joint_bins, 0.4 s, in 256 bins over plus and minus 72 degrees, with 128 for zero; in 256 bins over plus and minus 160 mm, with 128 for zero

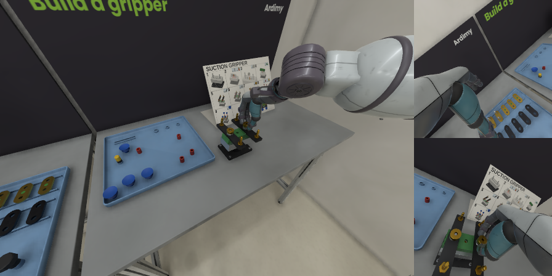R joints 146 74 -107 134 63 -72 68, 620 -286 128, 4 1 -100, 100 -6 4, 18, tips 21 39 153, 34 79 155, 9 77 155. L joints 45 82 37 115 88 -104 21, 505 547 357, 0 0 -100, -100 0 0, 119, tips 21 14 152, 30 -130 154, 6 -130 154. Torso joints 363. Base. Head -15 42. Camera 238 -22 440, 72 -19 -67, -26 -97 0

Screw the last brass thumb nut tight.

124 105 130 123 134 78 204 7 128 128 128 128 128 128 128 128 128 128 128 128 128 128 128 128 255 128 128 128 128 128 128 128 128 128 129 128 128 128 128 128
